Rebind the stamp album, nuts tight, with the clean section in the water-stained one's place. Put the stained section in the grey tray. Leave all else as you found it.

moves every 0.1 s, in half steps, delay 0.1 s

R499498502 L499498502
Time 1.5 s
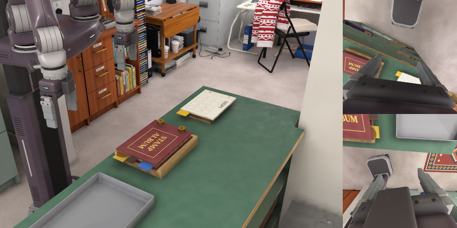C531 R424641478499600501468500405094e405527515 L462638573499600501532499595094e440525607

B504498496
B515494484
B529487469
B541481457
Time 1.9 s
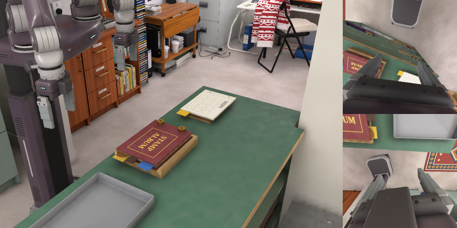C531 R423640476499600500466500406094e405528513 L463637571500600501534500594094e442525604

B549478450
B552477447
B549478449
B540481457
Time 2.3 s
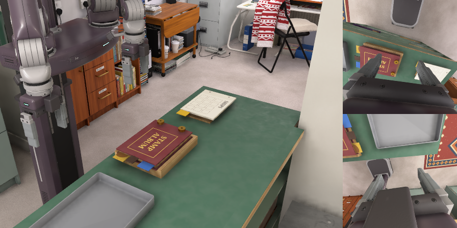C531 R420641455499600501453500412094e407528495 L473638543499600501547499588094e456525581

B528487469
B514494484
hold
hold
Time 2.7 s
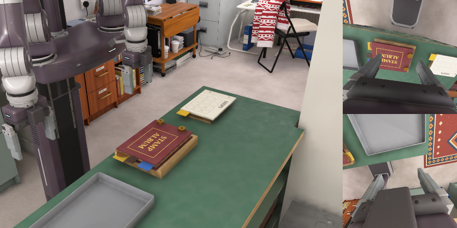C531 R415641442499600501445501417094e406527484 L477638524500600502555499583094e463524564

hold
hold
hold
hold
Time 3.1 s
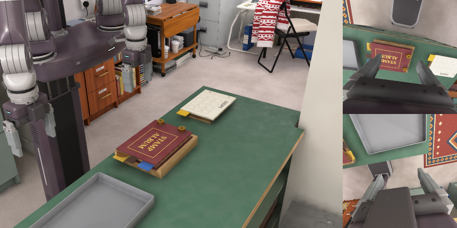C531 R415641443499600501445500417094e406527484 L476638526500600501555499583094e463525564

hold
hold
hold
R519506515500484500500 L504508505500526500497
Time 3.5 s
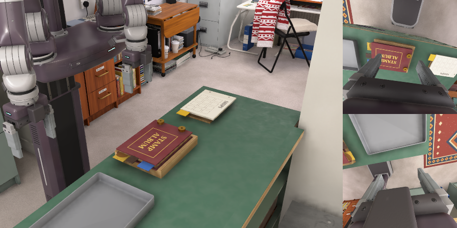C531 R415641443499600501445500417094e406527484 L476638526500600501555499583094e463525564

R542516527500466500496 L510518505500554500490
R565524541500450500500 L517528507500580500500
R579528553499438498496 L520534511500598500494
R584530558499432498500 L520536511499608498500
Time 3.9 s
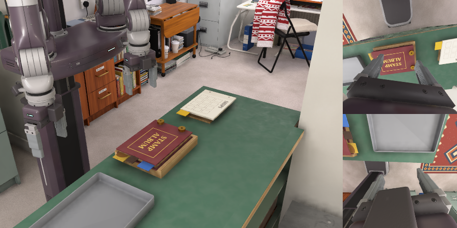C531 R425645449499600501470500404088e411529484 L479643526499600501586500550078e465527562

R585530560499430498497 L518536511499610498494
R585532560499430498500 L518536511501612498500
R587532559499430498500 L518536511502612499494
R586532557499430498500 L518536511500610500500
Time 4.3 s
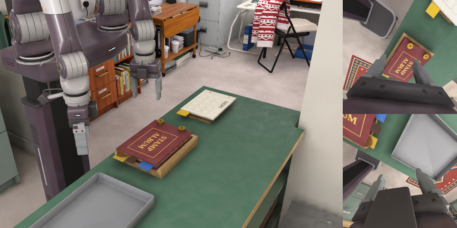C531 R444652461499600500522500402085e424532488 L483651528501600502596500471066e469532559

R589532559499428498496 L520536511500612500493
R587530559501430498500 L520536511500612500500
R582528557501434498500 L518536511500610500494
R566524545499446498500 L517536509499610498500
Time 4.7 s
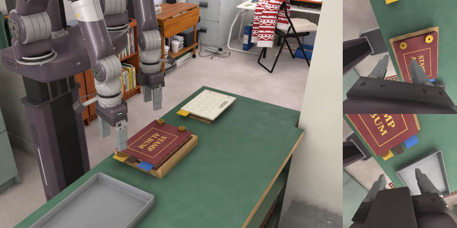C531 R463659473499600500568501426081e438538493 L488659530500600501543501410053e474538556

R548516534499462498500 L518536511499610498494
R524506518501480498500 L517534509500610500500
R508500506501492498500 L517532509500606500497
R501498502 L513528509500586500500
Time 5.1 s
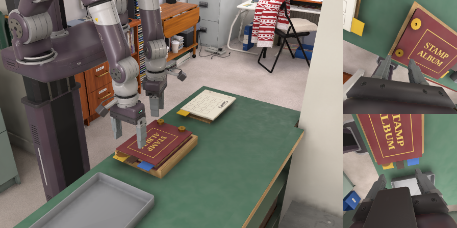C531 R471662478500600500583500445081e445543497 L492667532500600501463501407044e478544553

L508520506500562500500
L506508505498534501500
hold
L499498502
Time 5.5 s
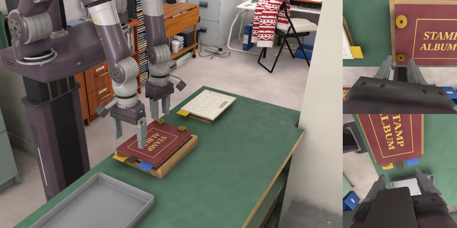C531 R471662478500600500584500445081e445543497 L494671532500600500430500428044e481548553

hold
hold
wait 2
L499496502
hold
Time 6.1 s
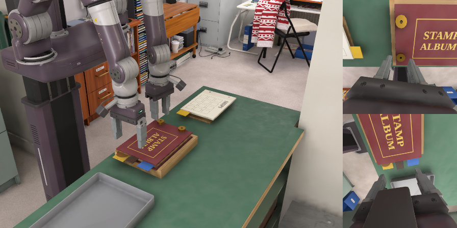C531 R471662478500600500583500445081e445543497 L494671532500600500431500428044e482548553

hold
hold
R499496502 L498514501500500500497
L499528498500500500494
R499498502 L501532498
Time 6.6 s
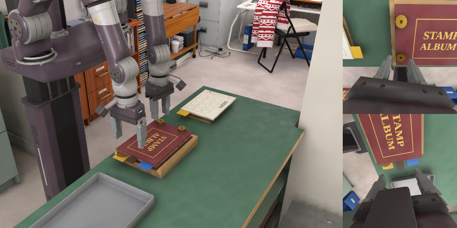C531 R471662478500600500583500445081e445543497 L494671532500600500431500428044e482549552

L499528498500500500462
L500518500
hold
hold
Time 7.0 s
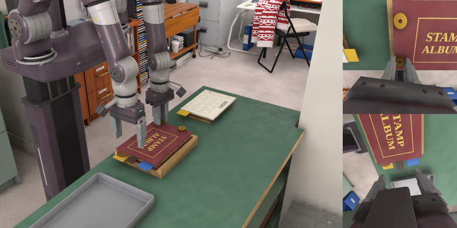C531 R471662478500600500583500445081e445542497 L494677532499600500431500428025e483553550

L498510501500492500500
L498508501500450500500
L498508501500406500500
L499508502498384501500
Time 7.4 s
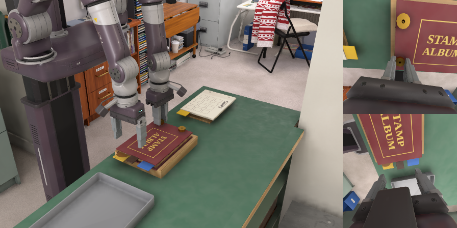C531 R471662478500600500583500445081e445543497 L494677532500600500442500419024e483553550

L499508502498380501500
L499504502501380502500
L499504502501380502500
L499504502501378502500
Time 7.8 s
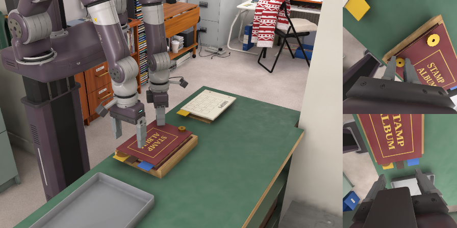C531 R471662478500600500583500445081e445543497 L494677531500600500525500403023e483554550

L499504502500378500500
L499504502498380501500
L499504502499380502500
L497504505499380502500
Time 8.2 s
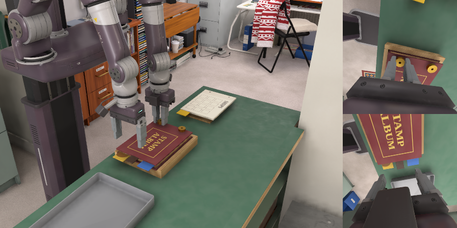C531 R471662478500600500583500445081e445543497 L494677531500600500591500458023e483554550

L497504505501380502500
L497504503501380502500
L497504503501380502500
L497504503499380502500
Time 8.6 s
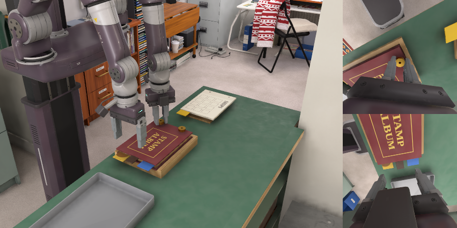C531 R471662478500600500583500445081e445542497 L494677531500600500590500544023e483554550

L497504503499380502500
L497504503499378502500
L497504503499378502500
L497504503499378502500
